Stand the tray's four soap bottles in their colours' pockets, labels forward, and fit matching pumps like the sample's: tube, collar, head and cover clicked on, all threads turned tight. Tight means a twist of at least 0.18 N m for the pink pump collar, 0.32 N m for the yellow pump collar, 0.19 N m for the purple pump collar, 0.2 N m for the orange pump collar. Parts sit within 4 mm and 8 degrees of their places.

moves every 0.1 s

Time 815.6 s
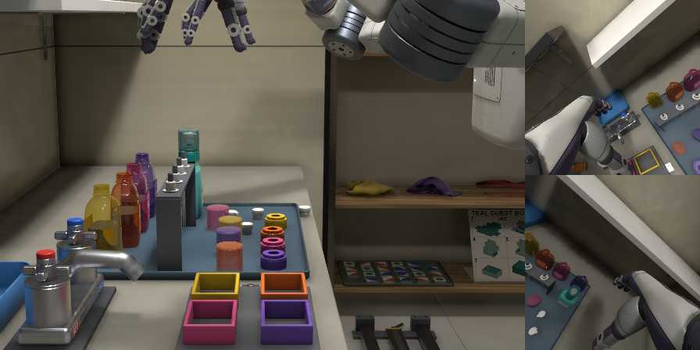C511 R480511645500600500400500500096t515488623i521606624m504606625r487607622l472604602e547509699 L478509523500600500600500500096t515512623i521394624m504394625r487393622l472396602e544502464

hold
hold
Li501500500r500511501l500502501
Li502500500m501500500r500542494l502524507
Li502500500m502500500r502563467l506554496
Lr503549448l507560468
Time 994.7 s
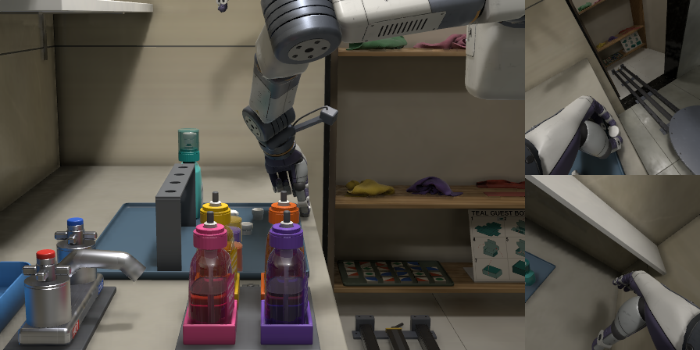C511 R494495693500600500401500517096t515488623i521606624m504606625r487607622l472604602e570493736 L521589629524597498491500400009t515470625i515436625m506456574r490460566l478461560e513502537

Lt500500499i500501500
Lt501494498i501506498m500500499r500500499l501500499
Lt501487496i502512496m500500497r500500497l501500497
Lt501484495i502515495
Lt501484495m500500497r500500497l501500497
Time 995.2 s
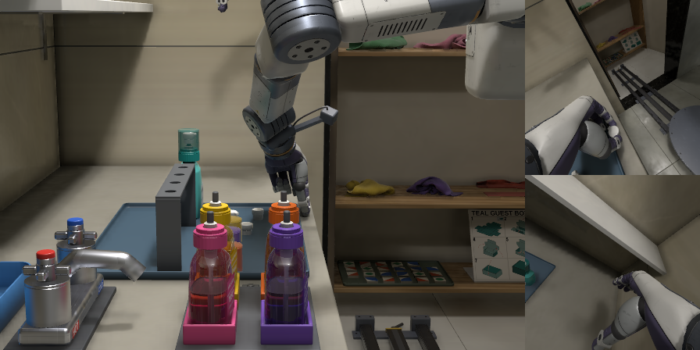C511 R494495693500600500401500517096t515488623i521606624m504606625r487607622l472604602e570493736 L521589630524597498491500400007t515468624i516437625m506456572r490460564l479461557e513502537

L500495500i502515495m500500497r500500497l501500497
L500487500m500500497r500500497
L499476497500502500500m500500497r500500497l500500498
L498470492500506500500m500500497r500500497l500500498e500483491
L494469480500514500500
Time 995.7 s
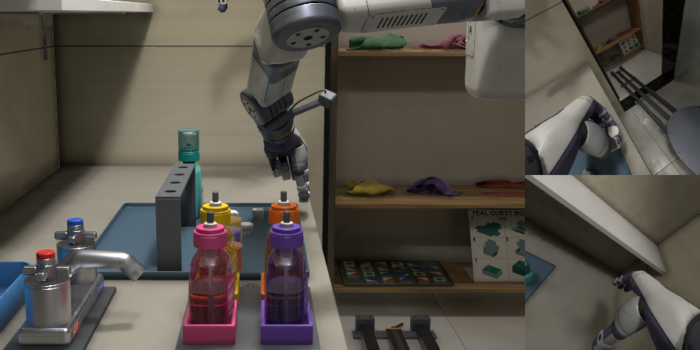C511 R494495693500600500401500517096t515488623i521606624m504606625r487607622l472604602e570493736 L520580628524597497486500401007t515468624i515437625m507456567r491460559l479461553e513497534

L490474465499524500500m500500497r500499498l500499498
L485481449499534499500
L483490439499544499500m500500497e505506486
L482497435500550499500m500499498r499499499l500499499e502502495
L482503434500554499500e499500504
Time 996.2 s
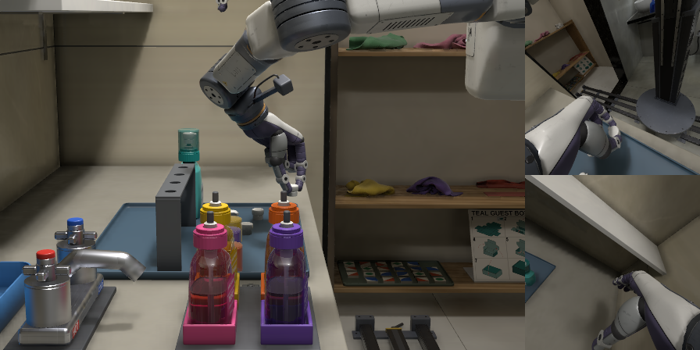C511 R494495693500600500401500517096t515488623i521606624m504606625r487607622l472604602e569493735 L513573602517597484430500428007t515468624i515437625m507455563r490459557l479459552e515498526

L482509434499553499500e498501506
L482515434499550500500r500499499l500499499e499502503
L484520441499542500500e501503499
L487524452499532500500e500506501
L492526468498520500500
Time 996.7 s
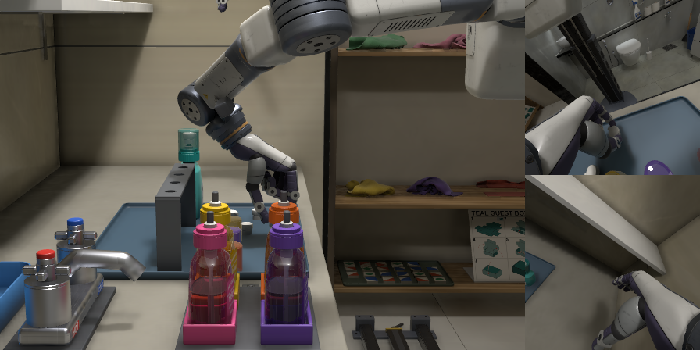C511 R494495693500600500401500517096t515488623i521606624m504606625r487607622l472604602e570492736 L505580577504597477401500484007t515468624i515437625m507455563r490458556l478458551e515499526

L496526484
L499519495
hold
L500503500500500500500
hold
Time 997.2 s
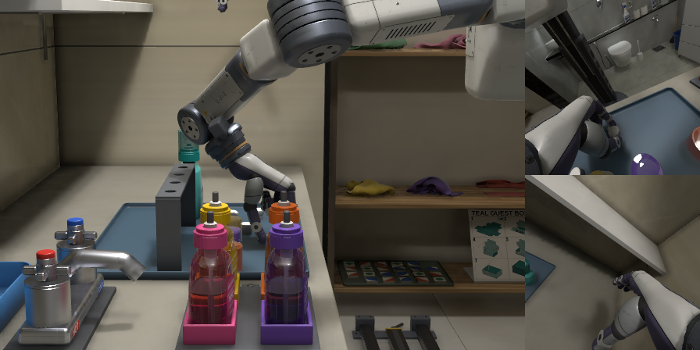C511 R494495693500600500401500517096t515488623i521606624m504606625r487607622l472604602e569493735 L504588573502597476400500493007t515468624i515437625m507455563r490458556l478458551e515502527

hold
hold
Lt501492498i501508498
Lt500499500i500501500
Lt500502500i500498500
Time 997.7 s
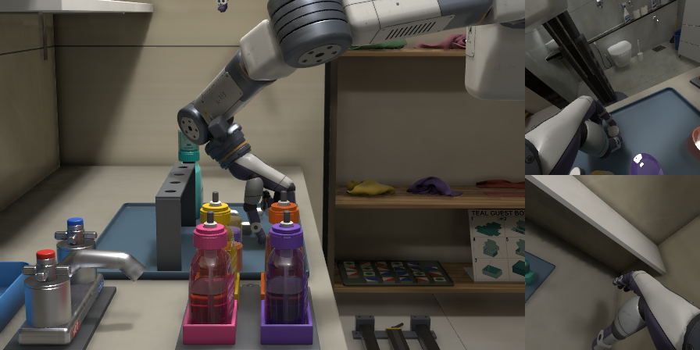C511 R494495693500600500401500517096t515488623i521606624m504606625r487607622l472604602e569493735 L504588573502597476400500493009t515469624i515436625m507455563r490458556l478458551e515503527

Lt500502500i500498500
hold
hold
L500496501t500506500i500495500m500500502r500501502l500501501
L500488503m500501506r500502506l501502505
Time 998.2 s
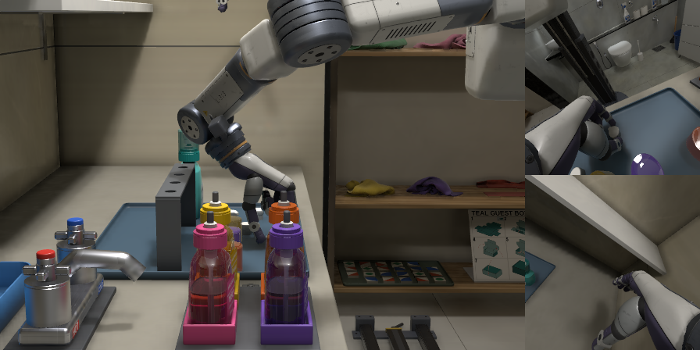C511 R494495693500600500401500517096t515488623i521606624m504606625r487607622l472604602e569493735 L504587573502597476400500493013t515472624i515434625m507455563r490458556l478459551e515502527

L500480504t500505500i500496500r500501506l500501504
L500476504t500503500i500498500m500500506l500500504
L500475503m500500505r500500502l500501504e499485497
L499475502m500500502r500500502l501501504e500484496
L499480500m499500502r500500502
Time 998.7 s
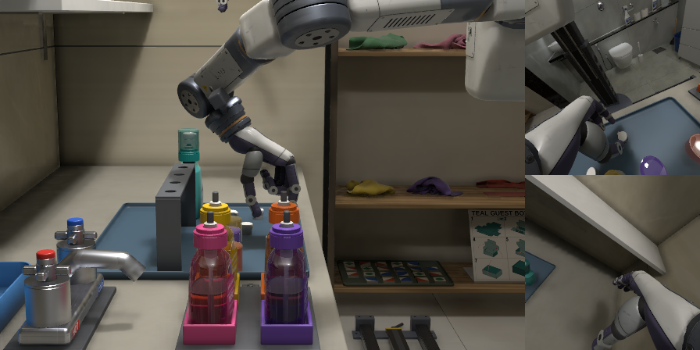C511 R494495693500600500401500517096t515488623i521606624m504606625r487607622l472604602e569493735 L504576574502597476400500493020t515478624i515429625m507456572r490460564l479461559e515497526

L500489500r500500502
Lm500500502r500500502l500500501
L500500500
hold
hold
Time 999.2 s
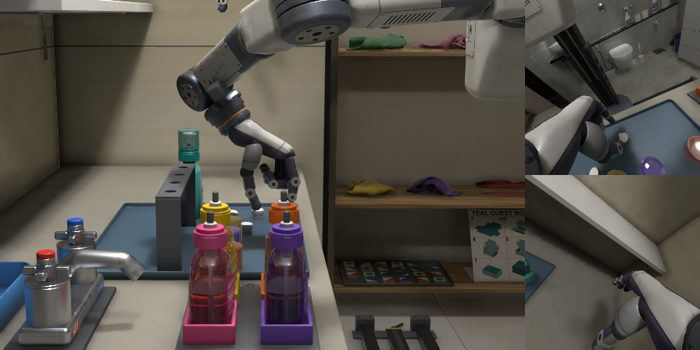C511 R494495693500600500401500517096t515488623i521606624m504606625r487607622l472604602e570493736 L504574574502597476400500493020t515478624i515429625m506456574r490460566l479461560e515495525

Lt500504501i500495501m499501504
Lt500514502i502484502m499498521
Lt500525501i505474501m498477542
Lt500528498i507473498m498445544
Lt500521497i506483497m501447527
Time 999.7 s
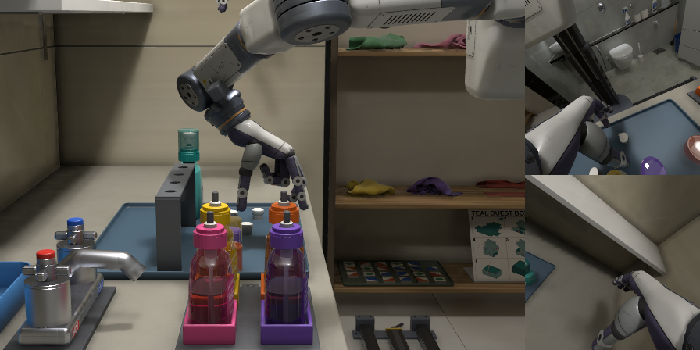C511 R494495693500600500401500517096t515488623i521606624m504606625r487607622l472604602e570493736 L504574574502597476400500493069t515501625i520402627m504433618r490460566l479461560e515495525

Li504492498m502462507
Lm502484500
hold
L500500500500499500500t500495502i500506501m500507500
L500497500501495500500t500489502i500512501m500511500
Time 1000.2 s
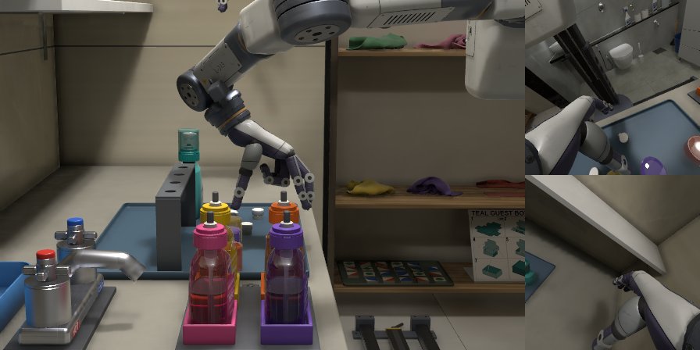C511 R494495693500600500401500517096t515488623i521606624m504606625r487607622l472604602e570493736 L504574574502597476400500492095t515510624i524400626m506399626r490460566l479461560e515495525

L500495499502487500500t500489501i500510500m500511500
L500496497504474501500t500489500i500506499m500511500
L500499494505461501500i500507499m500512500e517501462
L499503492507450502500i500510500m500512500e525501451
L499505493507445504500t500496499i500510500m500512500e533501445
